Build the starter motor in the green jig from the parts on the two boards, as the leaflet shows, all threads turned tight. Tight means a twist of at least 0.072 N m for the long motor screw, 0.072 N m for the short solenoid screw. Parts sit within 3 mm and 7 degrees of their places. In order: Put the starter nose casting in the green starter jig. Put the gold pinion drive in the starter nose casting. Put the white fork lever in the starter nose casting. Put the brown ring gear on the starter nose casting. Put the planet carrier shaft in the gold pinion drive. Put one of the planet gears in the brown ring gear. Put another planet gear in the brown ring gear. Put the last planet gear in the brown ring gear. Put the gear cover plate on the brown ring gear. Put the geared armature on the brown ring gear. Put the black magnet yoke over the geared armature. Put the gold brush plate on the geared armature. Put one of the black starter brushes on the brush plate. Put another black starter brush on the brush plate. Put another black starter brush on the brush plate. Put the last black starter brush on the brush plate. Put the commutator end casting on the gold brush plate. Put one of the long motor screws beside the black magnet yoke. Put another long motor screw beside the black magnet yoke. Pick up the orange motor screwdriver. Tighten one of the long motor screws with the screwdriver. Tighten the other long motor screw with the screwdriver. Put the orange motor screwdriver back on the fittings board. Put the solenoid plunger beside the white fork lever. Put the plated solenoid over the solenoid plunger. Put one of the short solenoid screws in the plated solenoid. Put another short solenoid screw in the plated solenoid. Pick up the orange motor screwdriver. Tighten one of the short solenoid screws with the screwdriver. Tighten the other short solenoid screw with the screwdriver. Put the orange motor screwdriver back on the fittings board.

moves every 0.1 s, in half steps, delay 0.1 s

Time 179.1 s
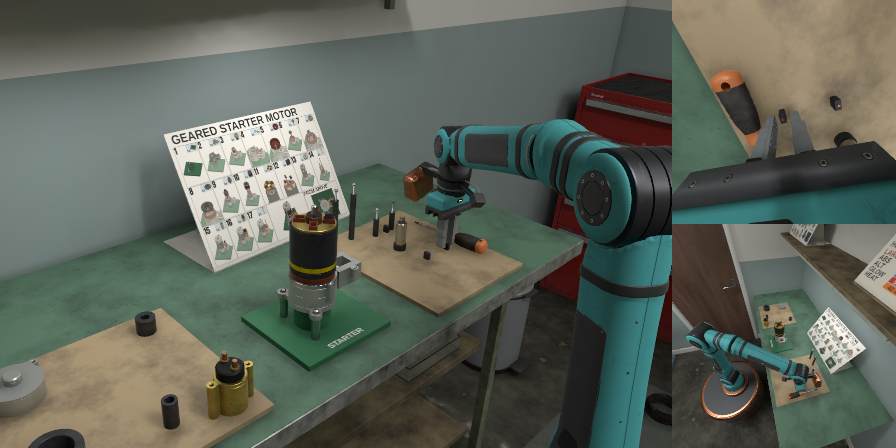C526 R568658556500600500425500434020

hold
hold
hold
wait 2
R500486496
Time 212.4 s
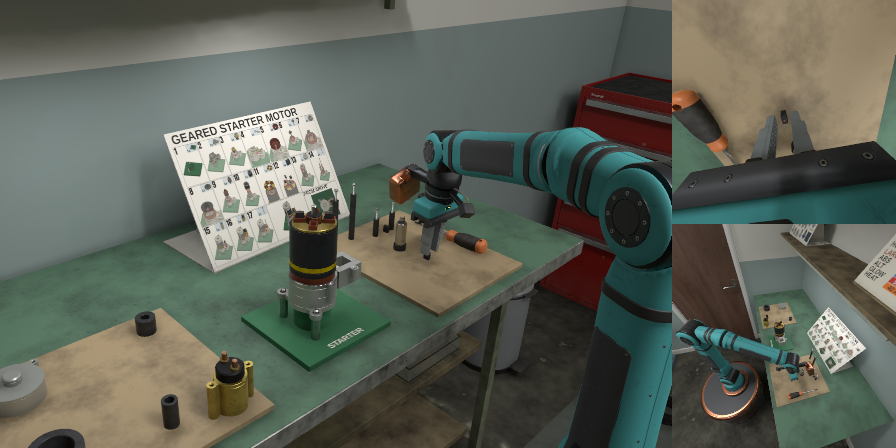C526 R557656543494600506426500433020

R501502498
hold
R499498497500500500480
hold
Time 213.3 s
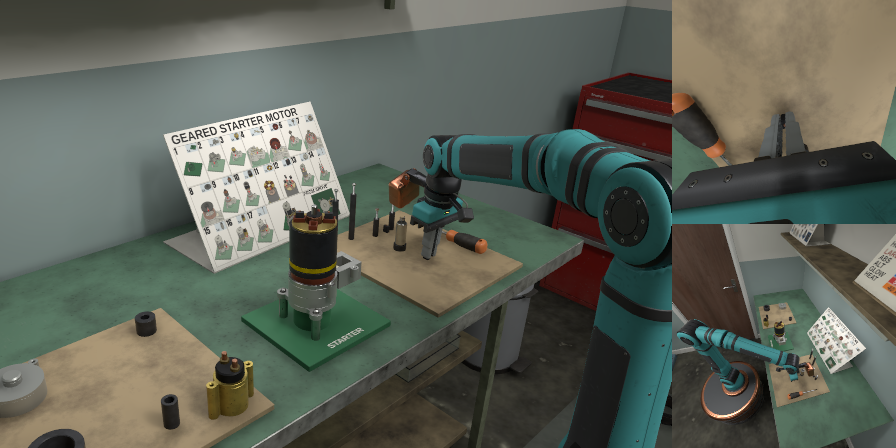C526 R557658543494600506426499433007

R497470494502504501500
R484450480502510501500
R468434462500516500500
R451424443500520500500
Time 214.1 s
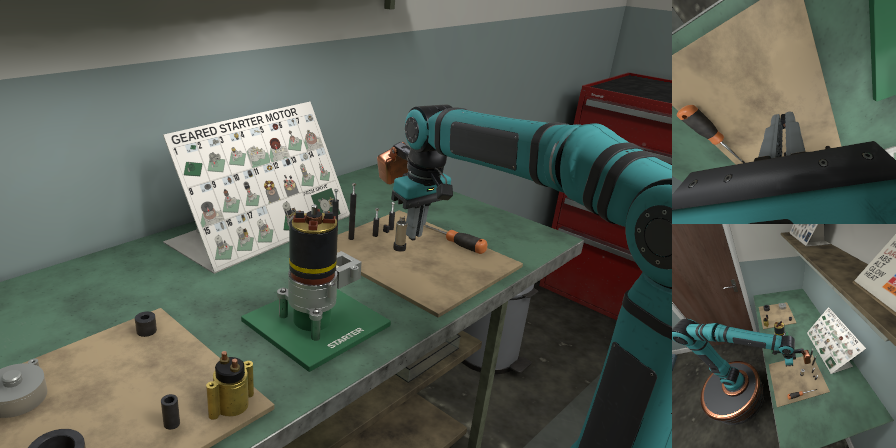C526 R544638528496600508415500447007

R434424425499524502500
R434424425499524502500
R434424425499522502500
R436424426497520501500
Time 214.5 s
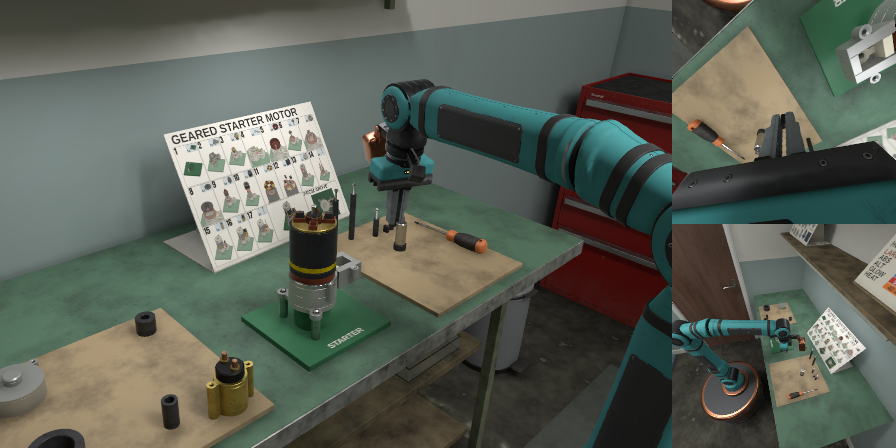C526 R532624515497600509408500461007

R436424426498520499500
R436424426500518500500
R434424425499518502500
R434422425499516502500
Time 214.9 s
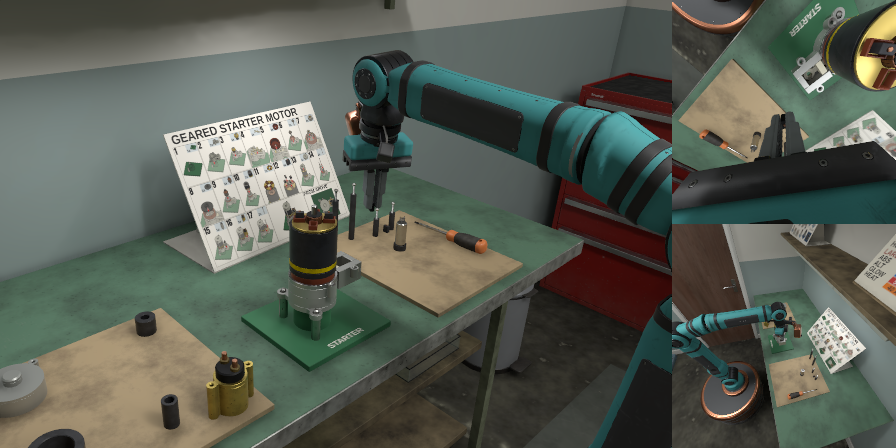C526 R520610501498600509404500473007

R434424425497516501500
R434426425497516501500
R432434424497518501500
R434452425499520502500
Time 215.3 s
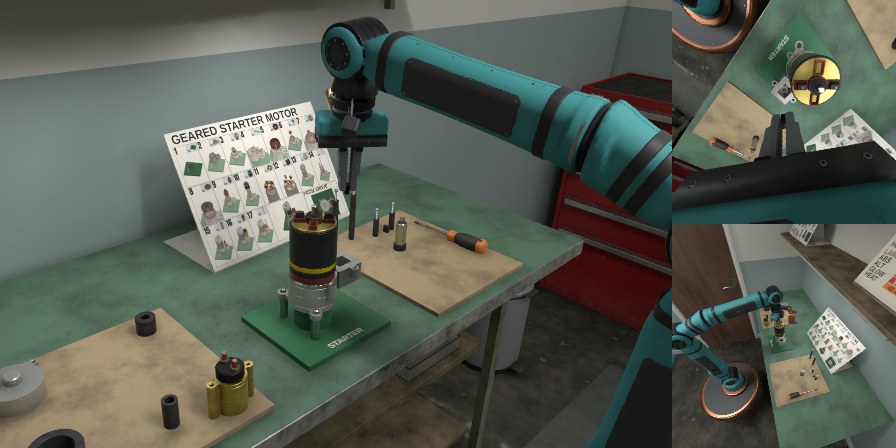C526 R508596487499600509401500484007

R439478432500522500500
R454514447500522500500
R469544465497518501500
R486552481497512501500
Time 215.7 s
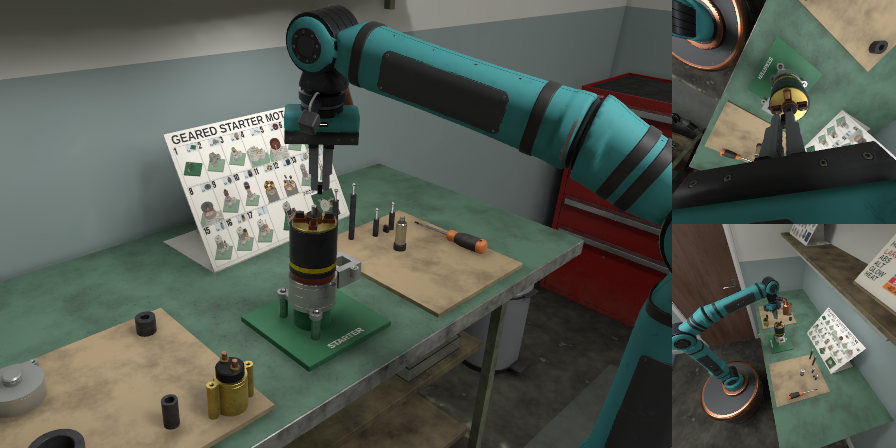C526 R497594475500600510400500498007

R496540491499508502500
R499520497
hold
R500500500
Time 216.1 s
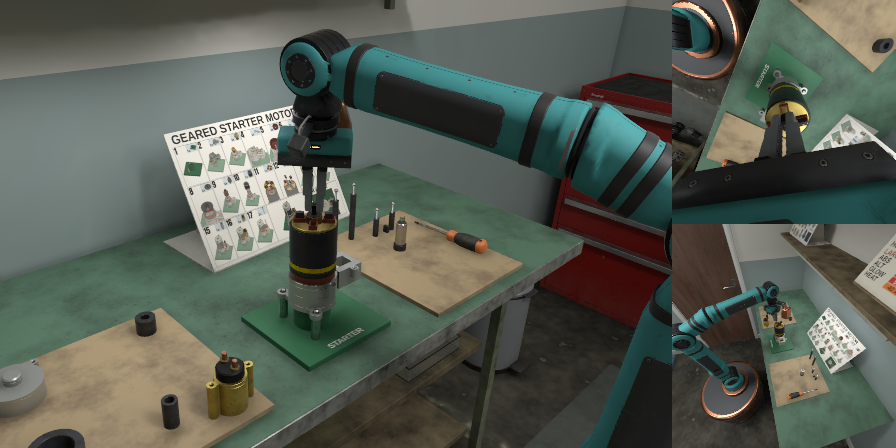C526 R496601474500600509400500503007

hold
hold
R503498499
hold
hold
R503498502
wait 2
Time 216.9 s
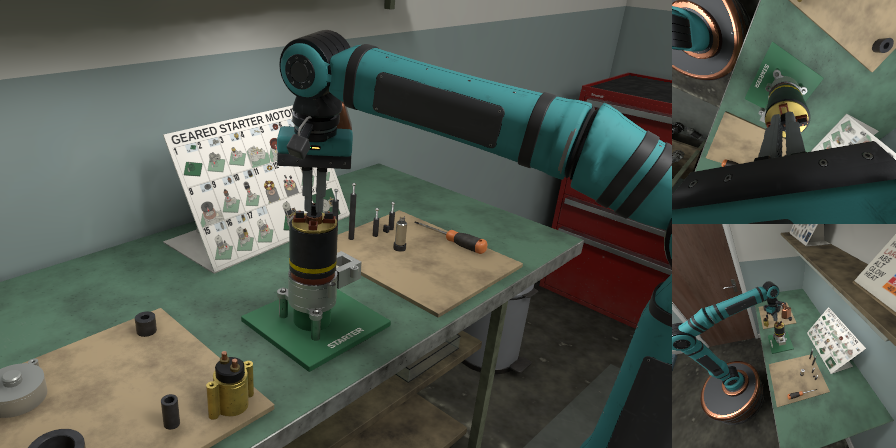C526 R496601474500600509400499503007

hold
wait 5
R501504498
R501510498501500498500
R502516497
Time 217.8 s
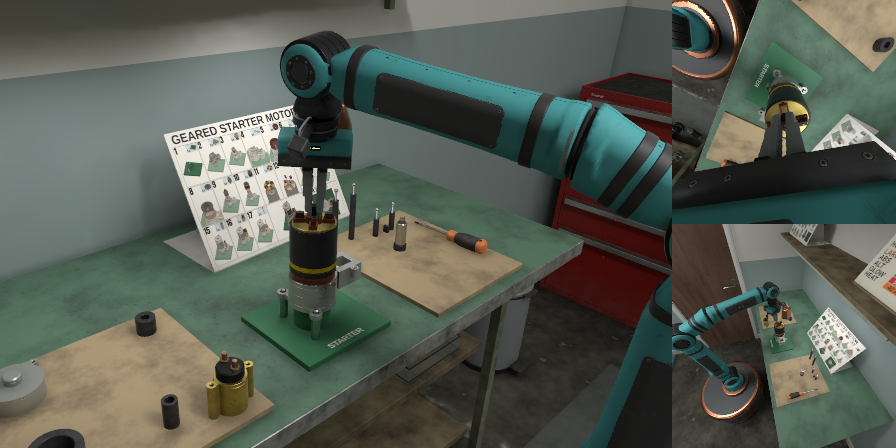C526 R496602474500600509400500503007

R502520497
R501520498
R503518499
R503514499
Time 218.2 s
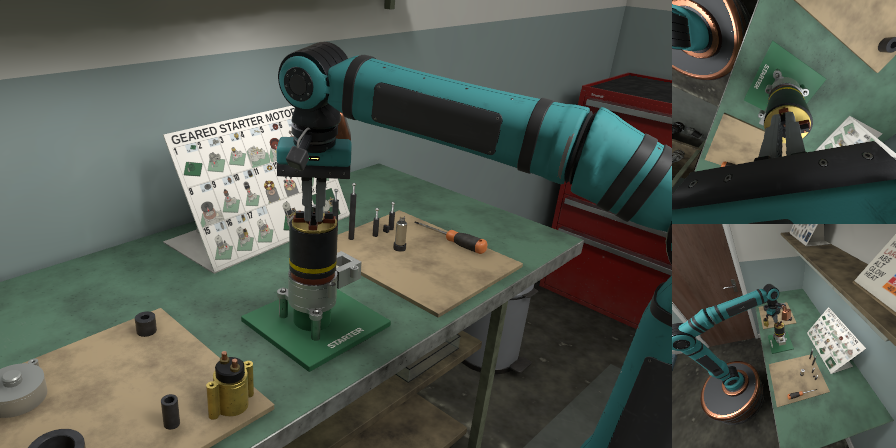C526 R496605474501600509400500503007

R503512499
hold
R503500499
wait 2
R503500499500500500510
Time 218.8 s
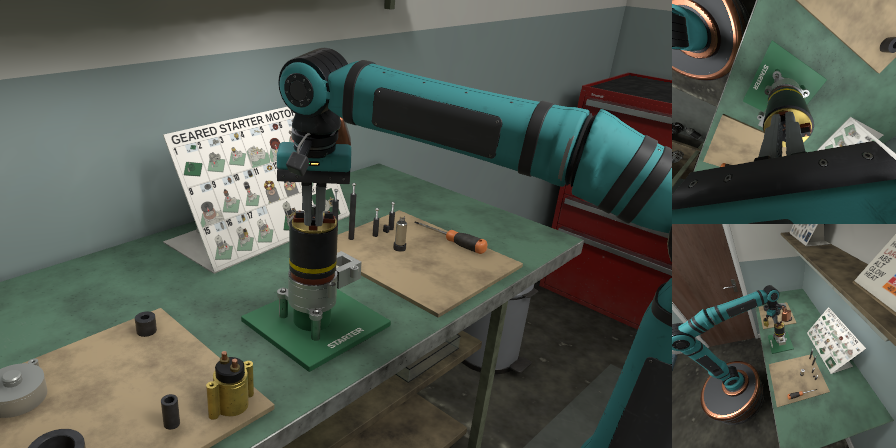C526 R496607474500600509400500503007

R503500499500500500507
hold
hold
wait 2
R501484498
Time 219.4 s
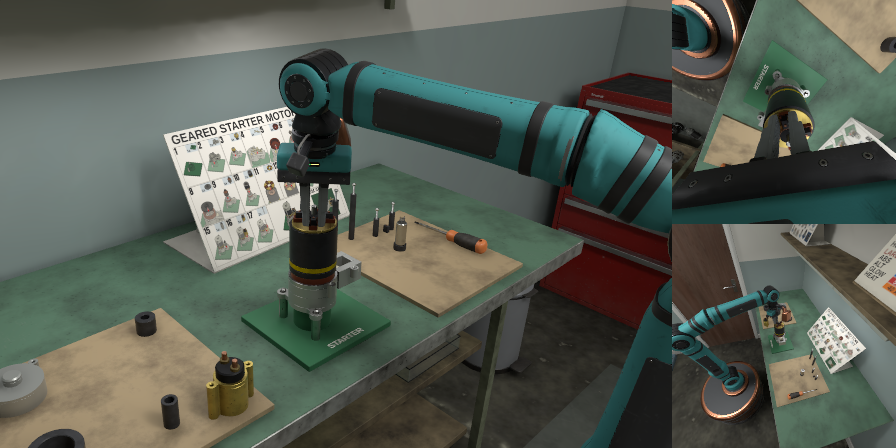C526 R496607474500600509400500503014

R502468501
R507448513
R513440530500502500500
R527450558497510501500
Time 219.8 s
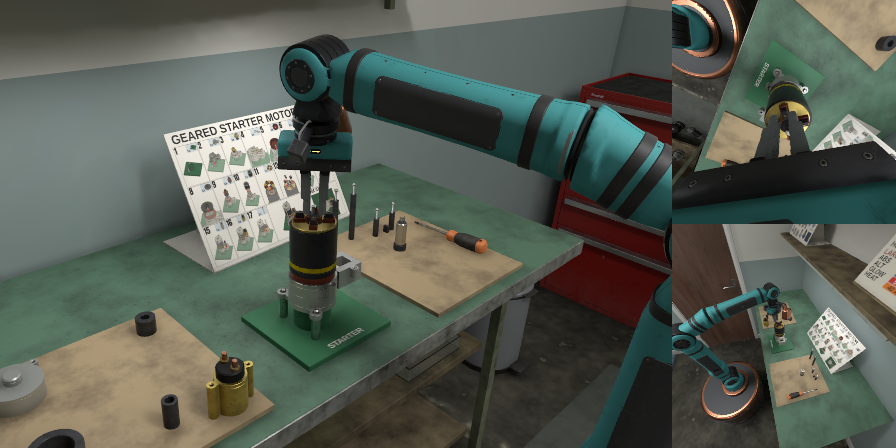C526 R496601475500600509400500503014

R537472587497518501500
R547496606497524501500
R549512614497524501536
R550520617498522499500
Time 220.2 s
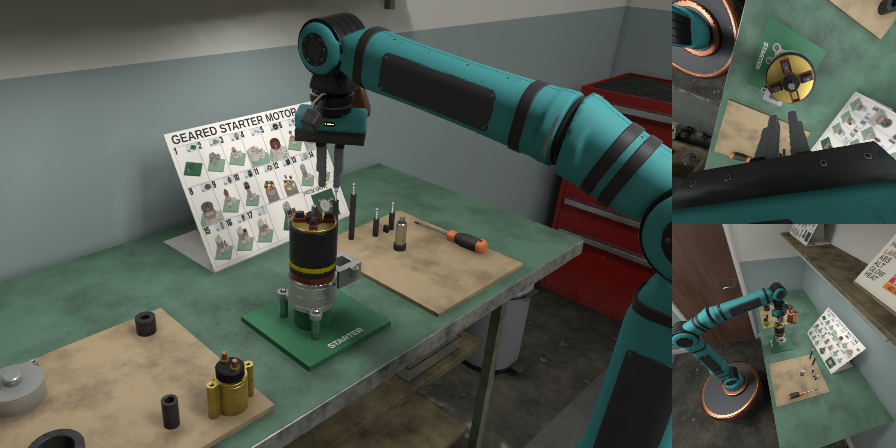C526 R503597492501600507401500514014

R551522618498522499500
R550522617498522499500
R551522615498522499500
R551522615500520500500
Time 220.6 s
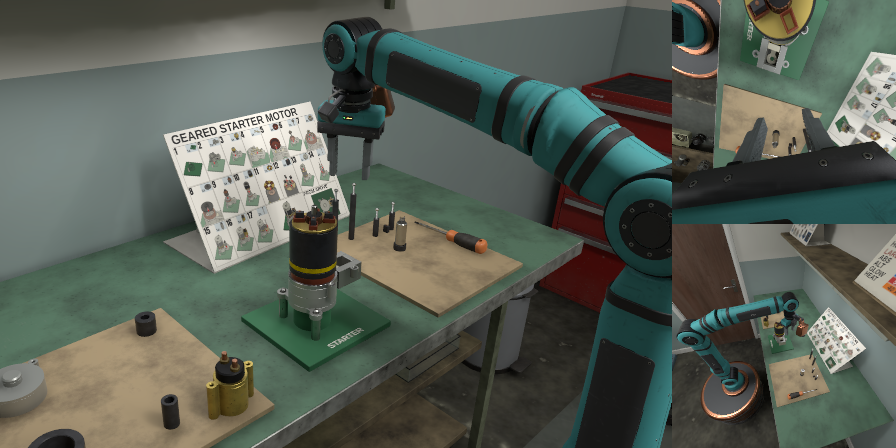C526 R512601514501600504404500528050

R551524615500516500500
R550524617500512500500
R550522617500510500500
R548524616500508500500
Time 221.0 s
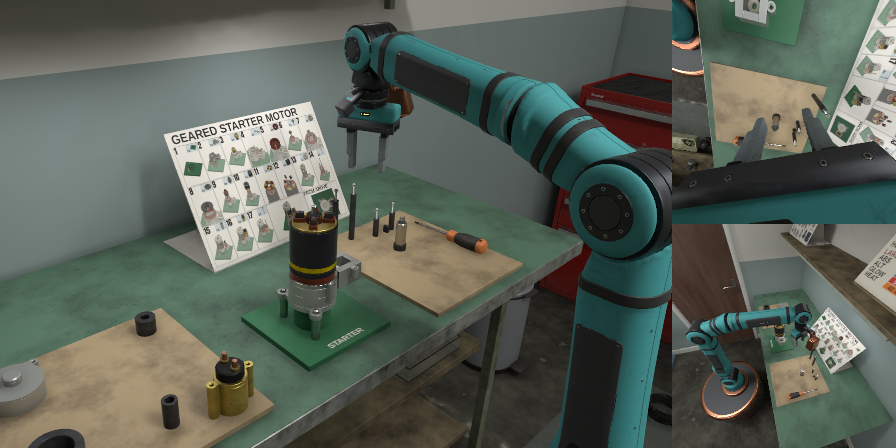C526 R521605536501600503407500538050

R548526616500508500500
R546536610500508500500
R545548605500510500500
R540568593500510500500
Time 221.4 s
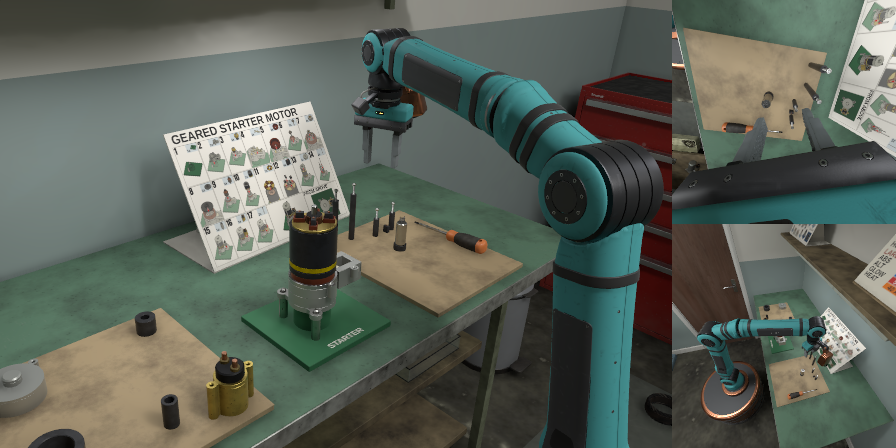C526 R530611557501600502410500543050

R535586581500510500500
R525602562500510500500
R519610545499510502500
R513612526499510502500
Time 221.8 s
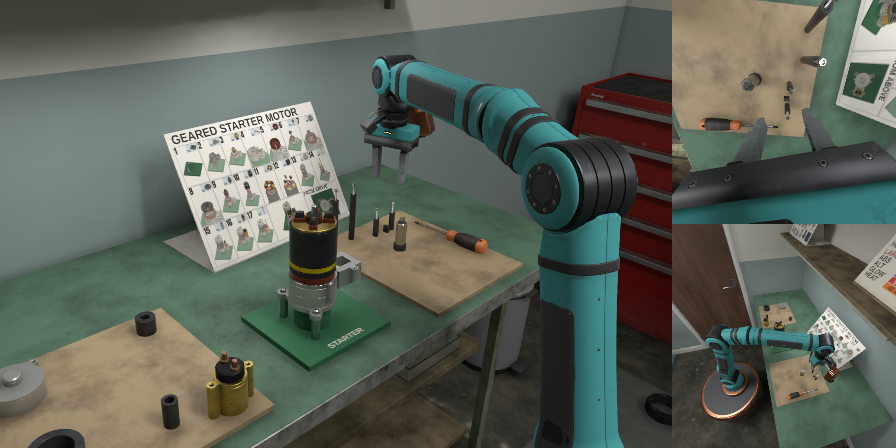C526 R535628572501600501413500548050

R508604514500510500500
R503578504
R500552500500504500500
R499524497
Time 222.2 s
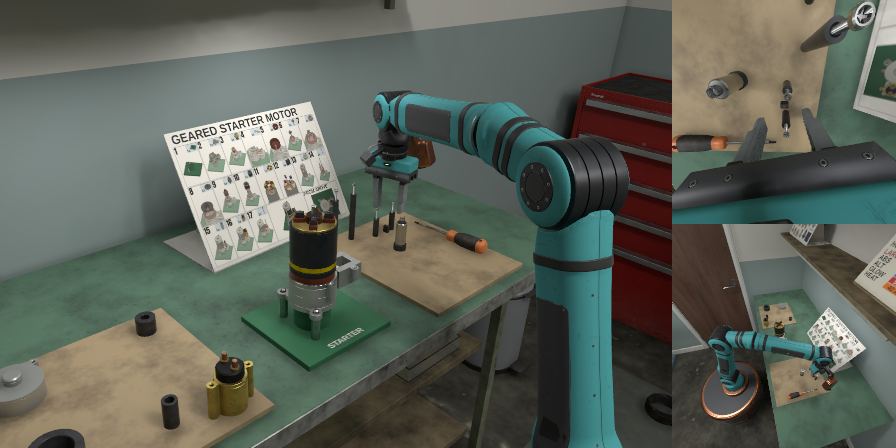C526 R537647575500600500415501553050

hold
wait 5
R500496496
hold
hold
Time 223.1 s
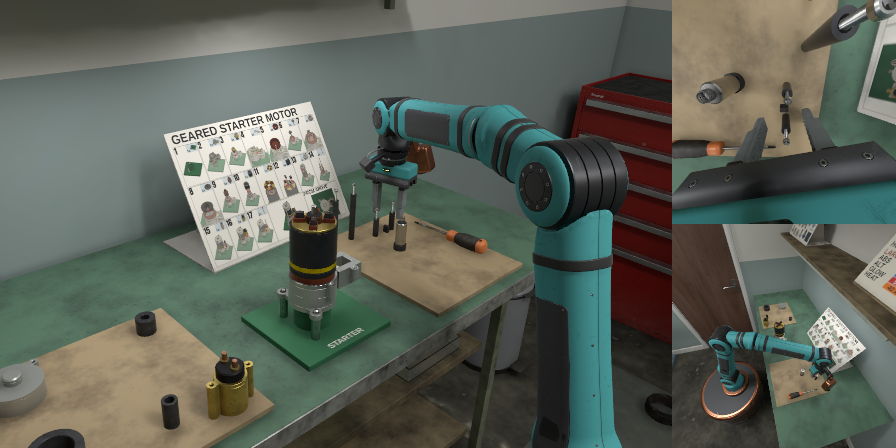C526 R537649575500600500416500553050

hold
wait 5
R497508494493502505479
R494520490484502512500
R494536490481502514500
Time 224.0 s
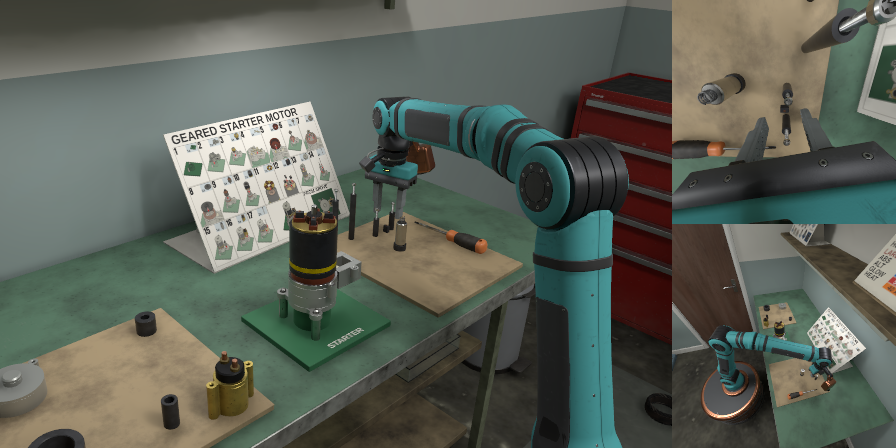C526 R536649575499600498416500554035

R496542491481502514500
R498538492486502508500
R497530496
R499514497
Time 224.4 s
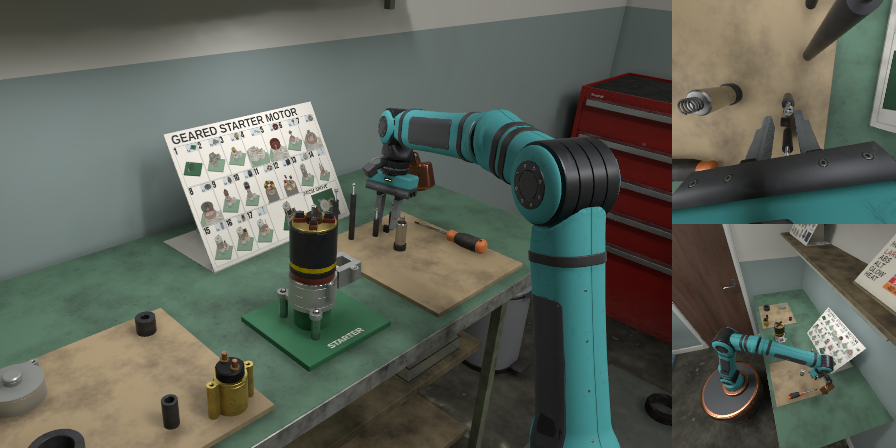C526 R535657573491599487416500555029

R499504497
hold
R501498498500500500471
hold
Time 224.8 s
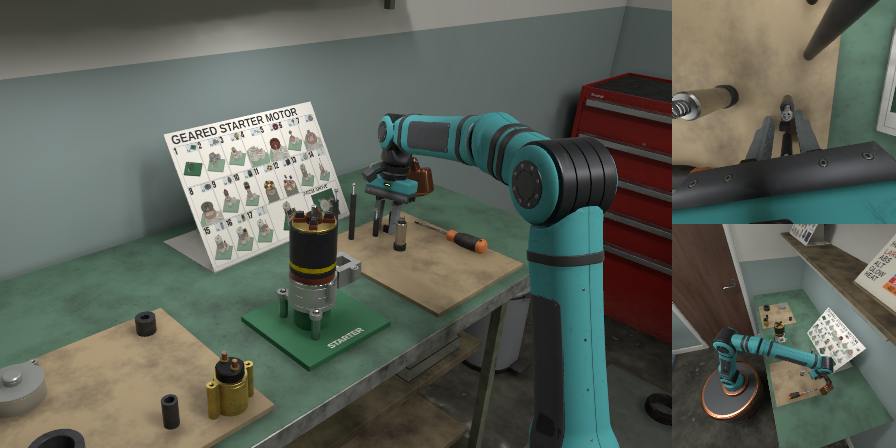C526 R535659573491599486417500555029

hold
R500496496
hold
hold
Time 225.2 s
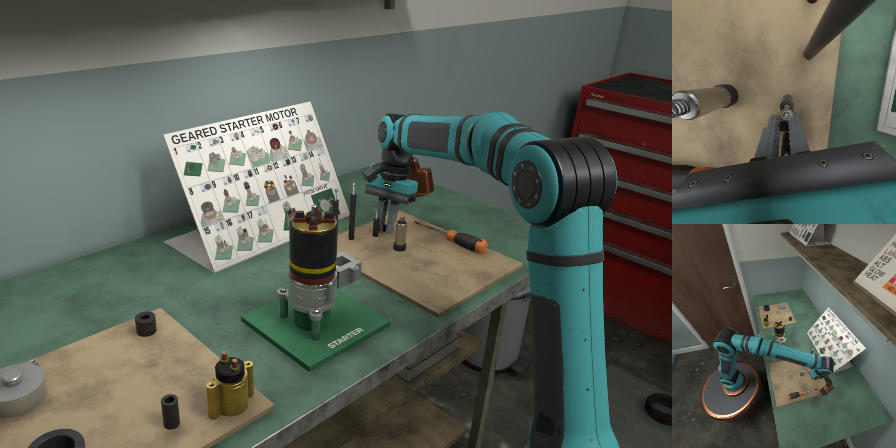C526 R535659573491599486417500555013

hold
R501486498
R501470498
R500442496
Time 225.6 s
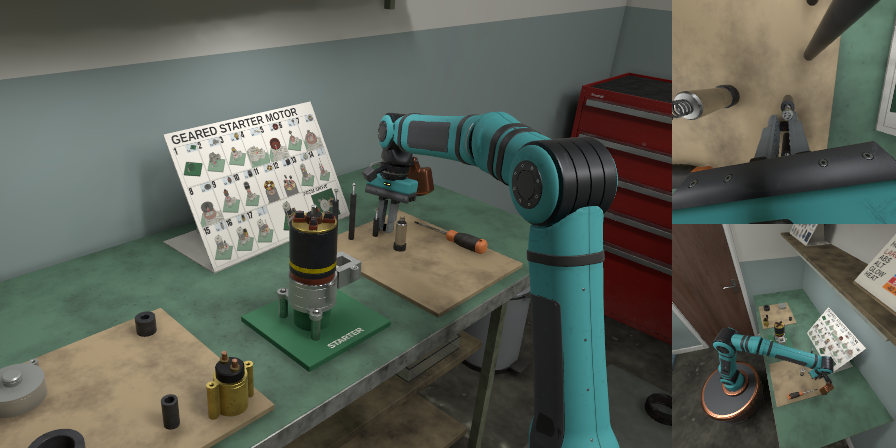C526 R535658573491599486417500555013

R500418488
R499402472
R501402453500502500500
R500424425
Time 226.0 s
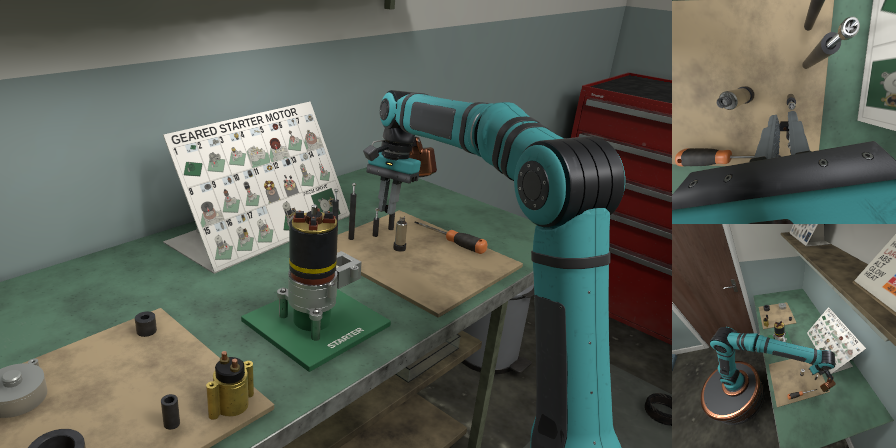C526 R535643570491599486417500555013

R500450404
R502476389500502500500
R502490380
R503496376
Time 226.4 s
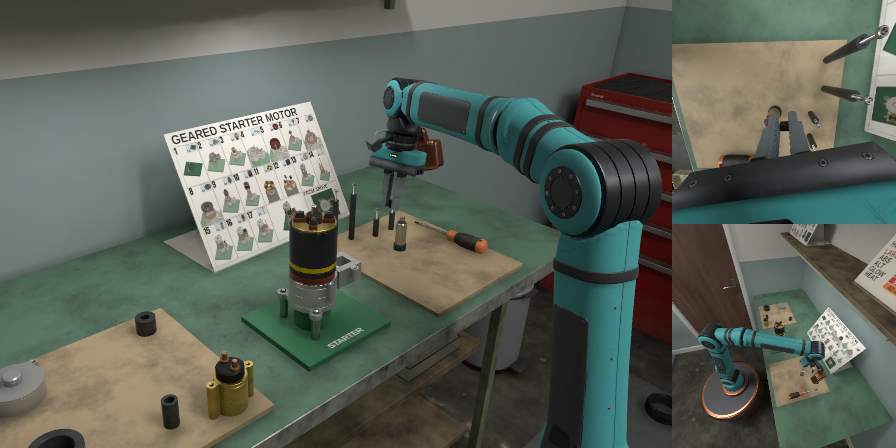C526 R535635553491599486417500556013

R503500376
R502506380
R501516386499498502500
R502538410
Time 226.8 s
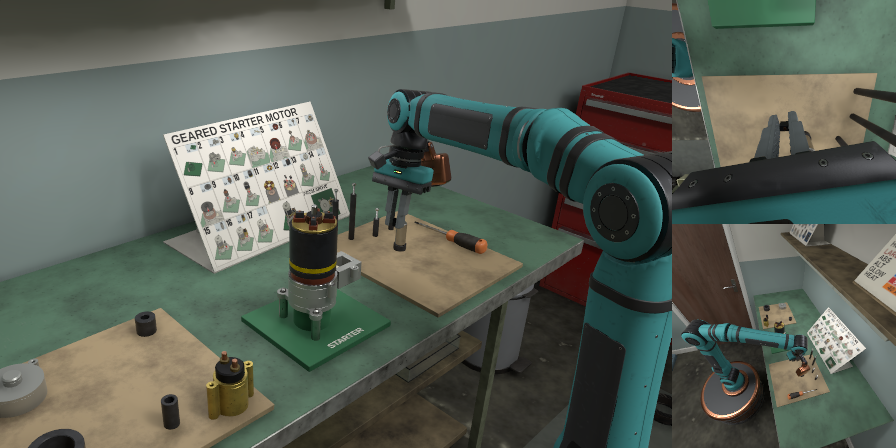C526 R536636530491599487418500557013

R502560435
R501578466
R499582486500498500500
R492564502
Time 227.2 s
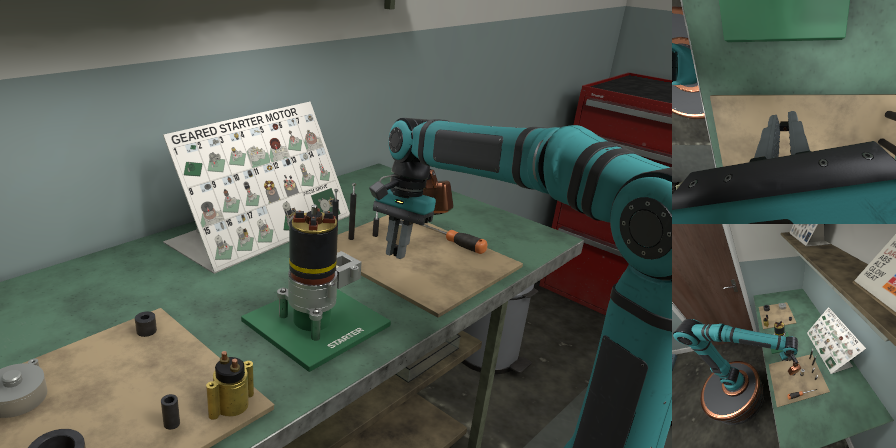C526 R536648520490598486417500556013

R485542510
R481522514
R482512513
R487512507
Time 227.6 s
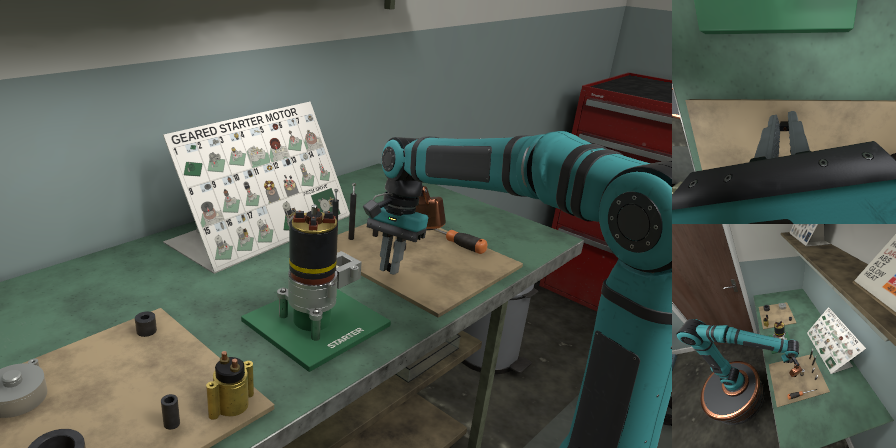C526 R533656522490599486417500555013

R495516502
hold
R501504498
hold
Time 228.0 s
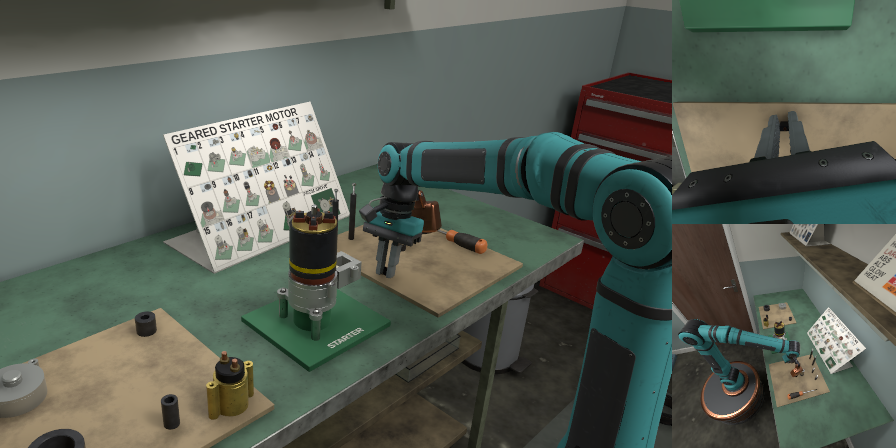C526 R532659522490599486417500555013

hold
R501498498500500500515
hold
hold
hold
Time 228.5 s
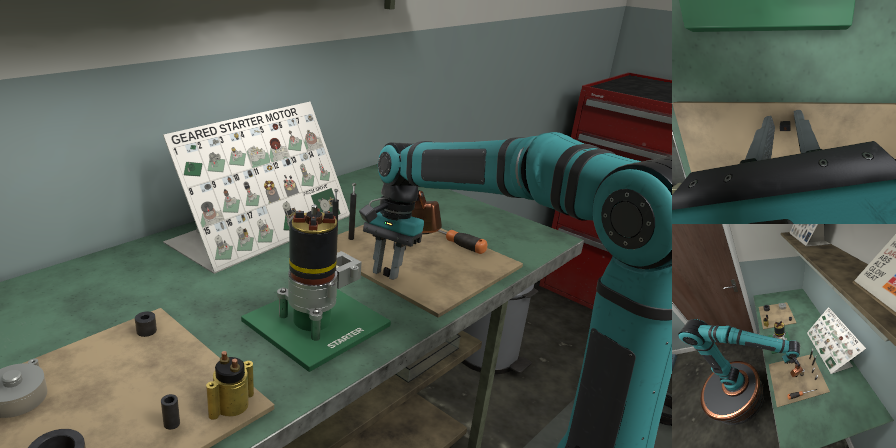C526 R532659522490599486417500555028

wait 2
R501484498
R501470498500496500500
R501462498503476499500
R502464497505452498500
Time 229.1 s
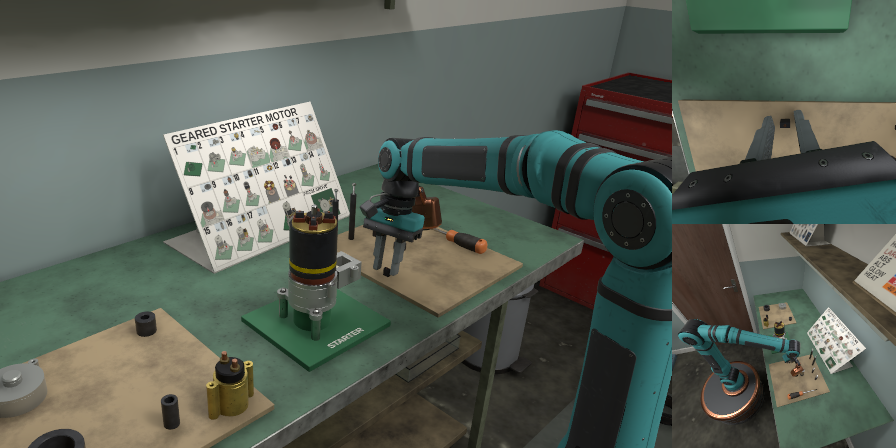C526 R532656522491599486416500554028

R503472499508428498500
R504478500510418499500
R503482502508422498500
R502482501508432498500
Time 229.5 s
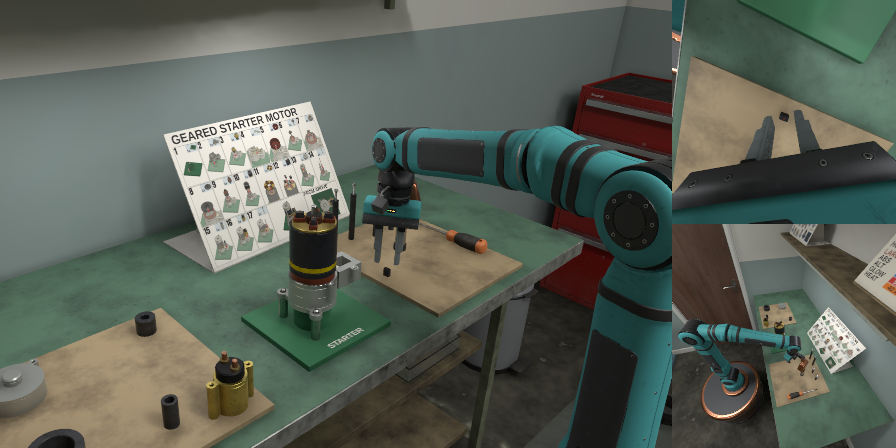C526 R532651523498599488401499511028

R501486503507440499500
R501490503506442501522
R501494503507432504500
R501494503509418505500
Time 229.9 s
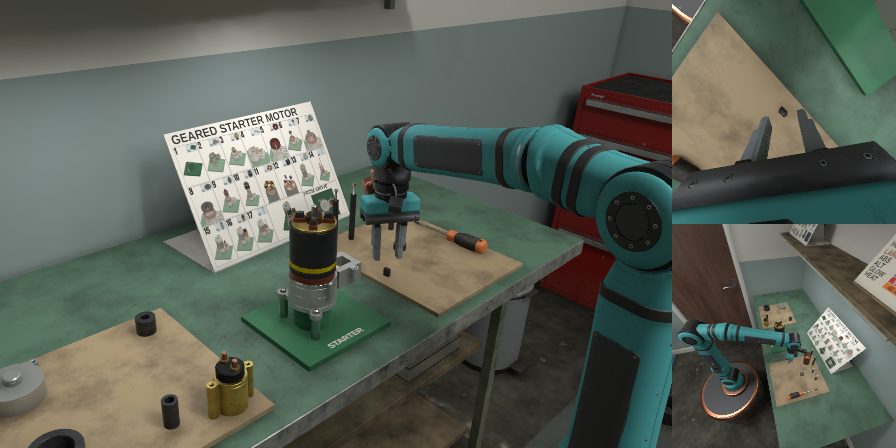C526 R532649524502600493404500470047

R501496503509412505500
R499496502509418505500
R499496502507436504500
R500496500505458503500
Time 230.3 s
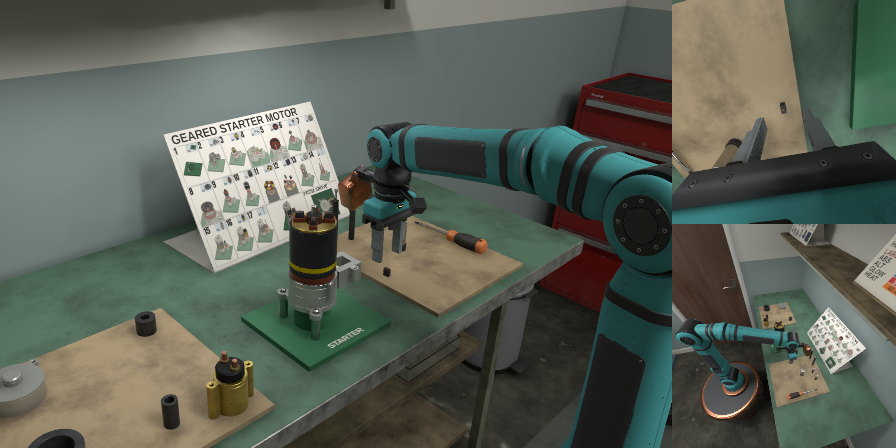C526 R532649525501600499433500425050

R500498500502478501500
hold
hold
hold
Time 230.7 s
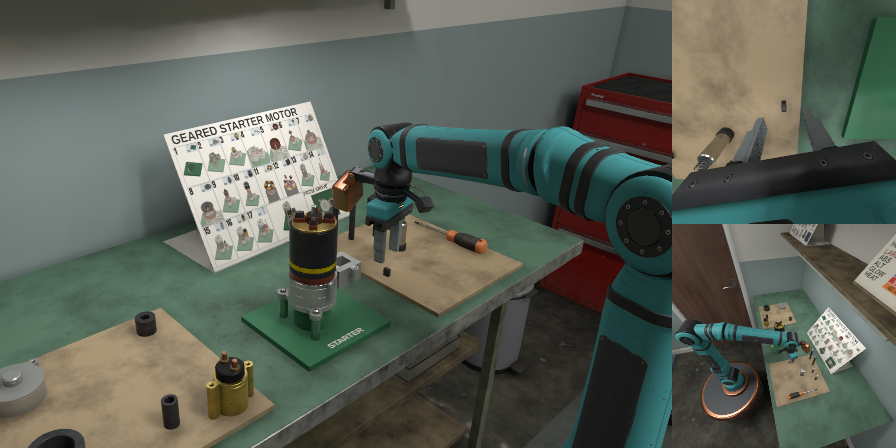C526 R532649525501600500445501417050

hold
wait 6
R502506497499508502469
R502518497499518502500
R502530497499526502500
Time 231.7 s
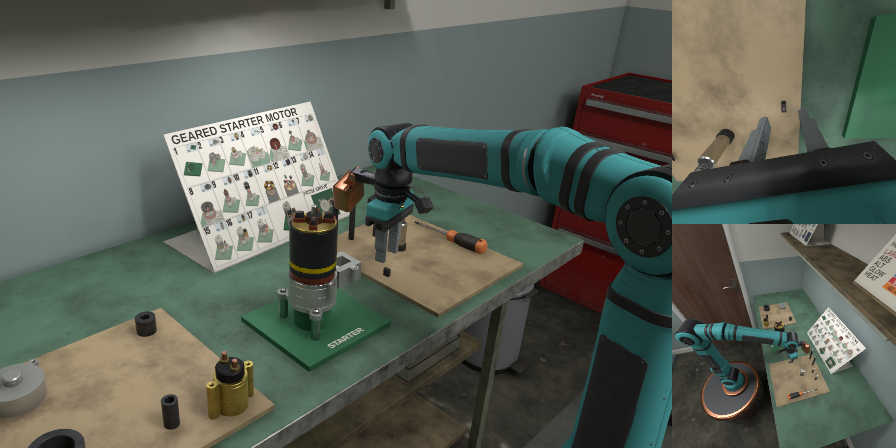C526 R532650525500600500442500418029

R501536498500528500500
R501532498500520500500
R499526497
R499514497
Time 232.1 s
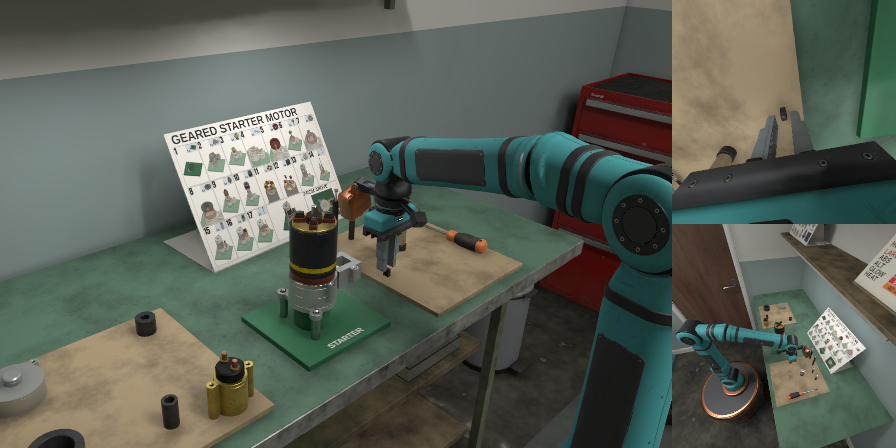C526 R532656525500600500431500428019

hold
R501498498
R501496498502500501480
hold
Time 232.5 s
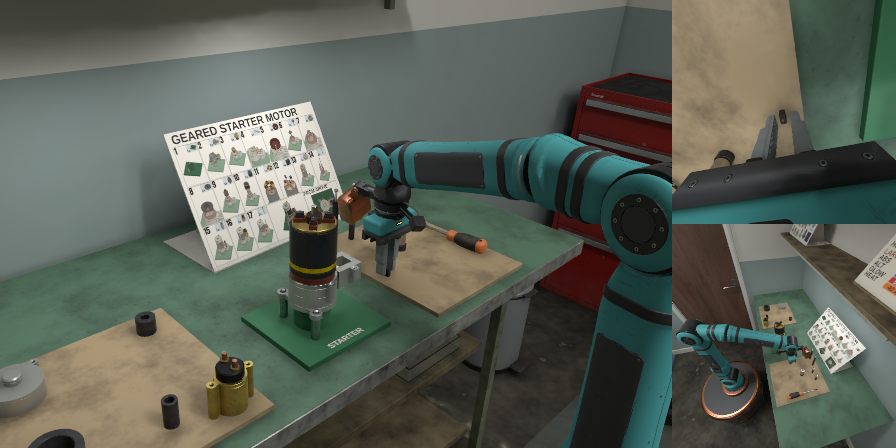C526 R532658525500600500430500428019

hold
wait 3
R501486498
R501468498500504500500
R498436495500512500500
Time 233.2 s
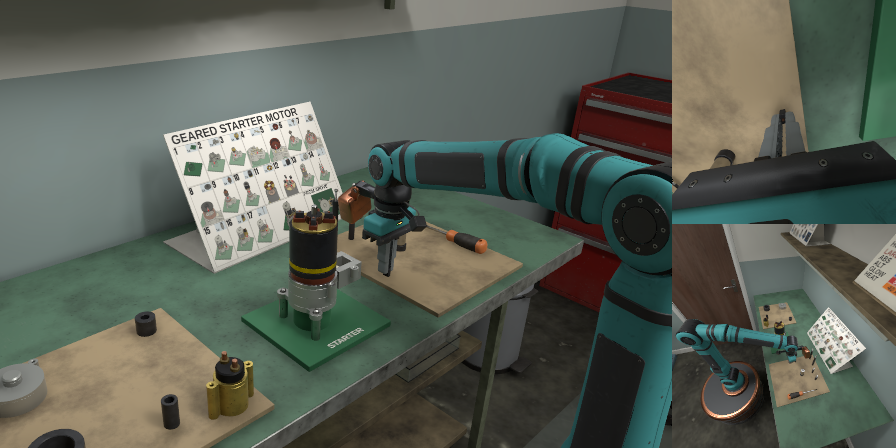C526 R532657525499600500430500428007

R496410491500520500500
R487392482500526500500
R476384473500530500500
R460388457500530500500
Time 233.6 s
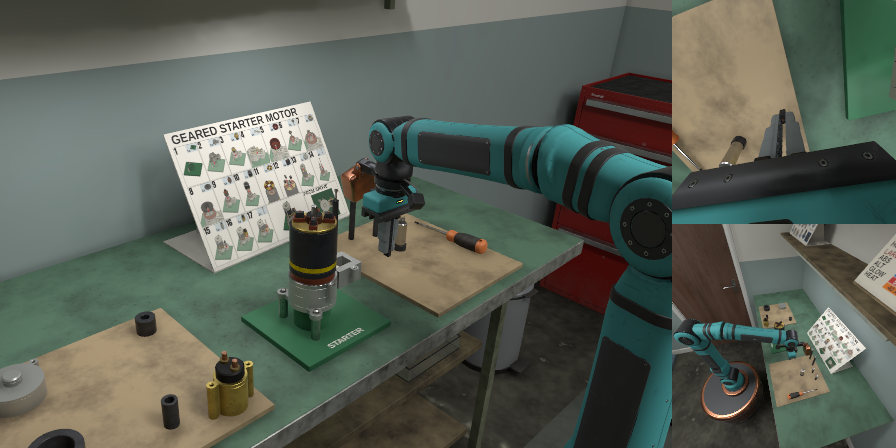C526 R531643523499600500423500436007

R447398443500530500500
R437410433498528499500
R431418427497530501500
R427424425497532501500
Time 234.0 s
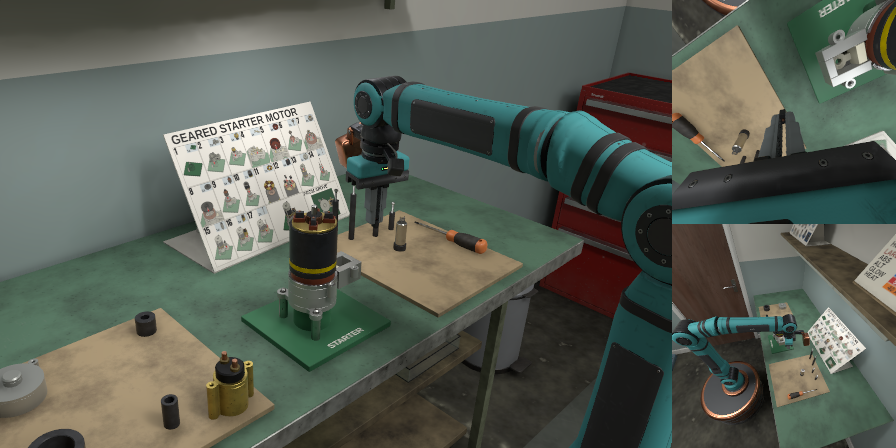C526 R522623514500600501412500453007

R428424424499536502500
R428424424499540502500
R428426424499542502500
R434436429497542501500
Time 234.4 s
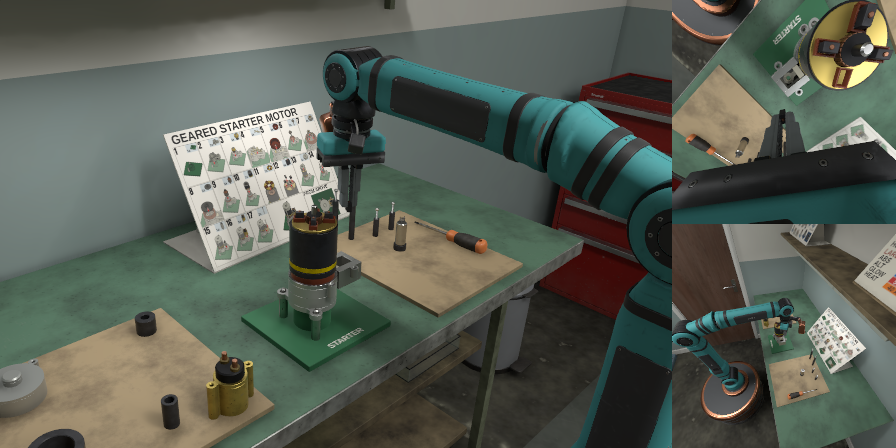C526 R509609501500600501403500474007

R443452439498538499500
R460476457498530499500
R475498475499520502500
R491506488499510502500
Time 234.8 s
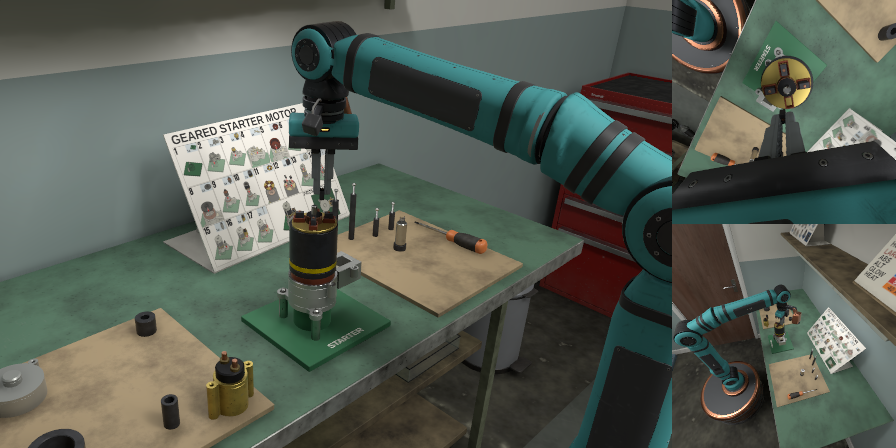C526 R498600489500600500400500498007

hold
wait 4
R502498501
R503498502
hold
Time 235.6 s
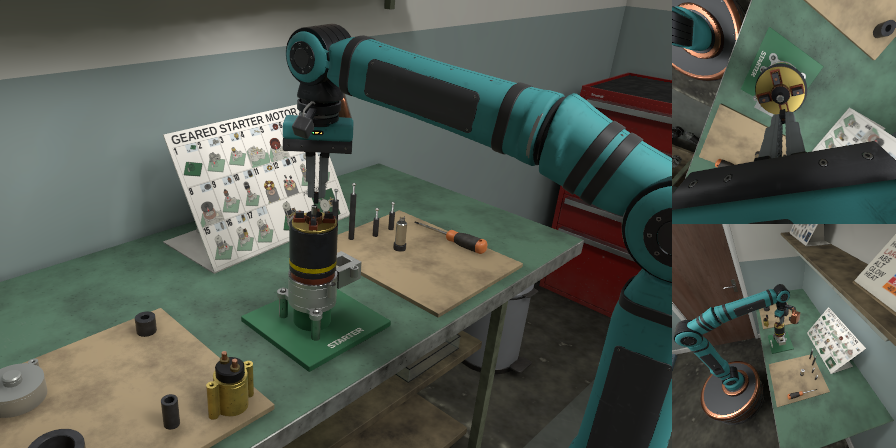C526 R496601488499600500400499503007

hold
R501498498
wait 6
R501502498
R499508497500498500500
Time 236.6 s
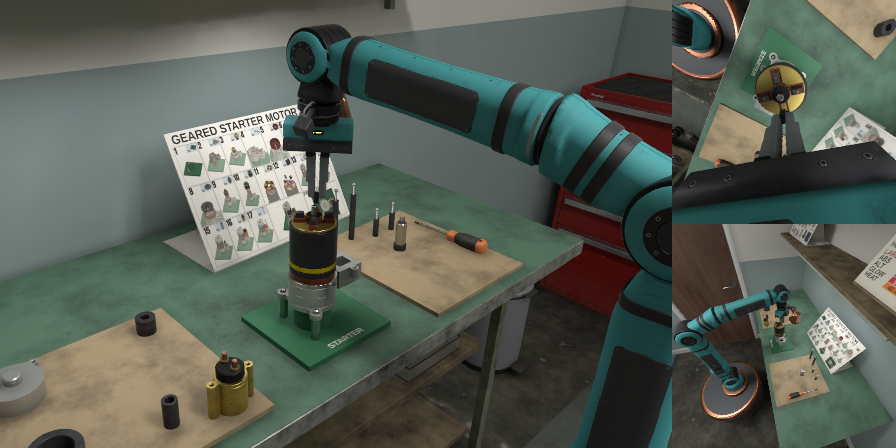C526 R496601488499600500400499503007

R499516497
R499520497
R501520498
R504518497
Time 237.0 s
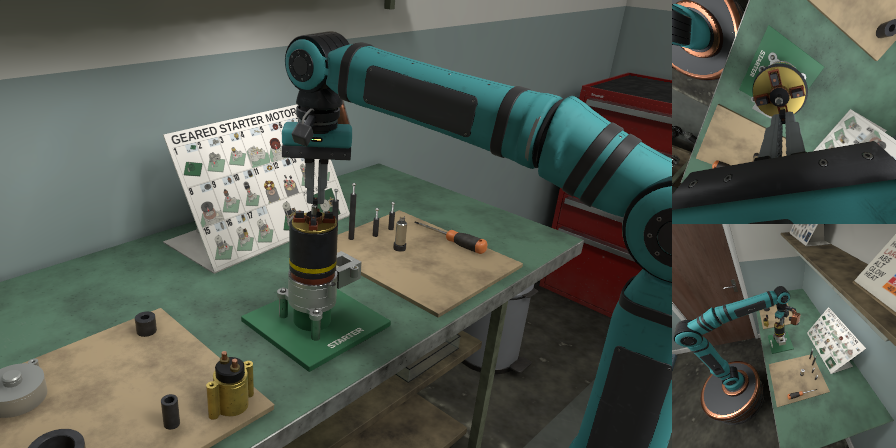C526 R496604488500600500400500502007

R503514499
R503512499
R501506498
R501500498
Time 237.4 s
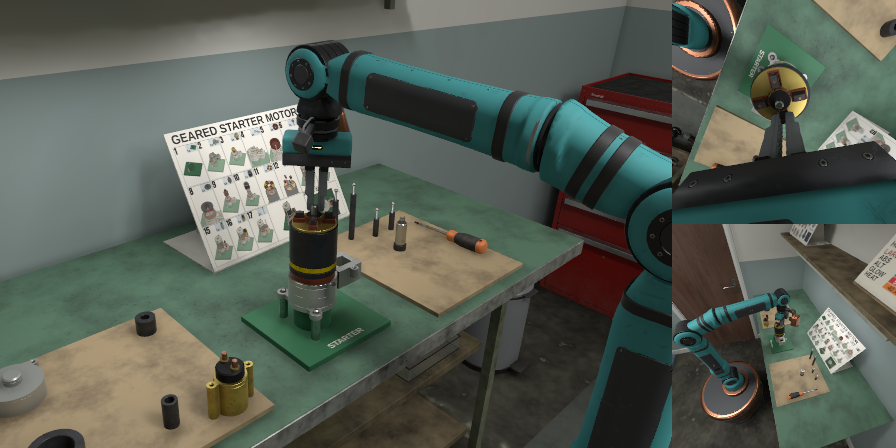C526 R496607488499600500400499502007

hold
hold
R501498498500500500510
R501498498500500500507
hold
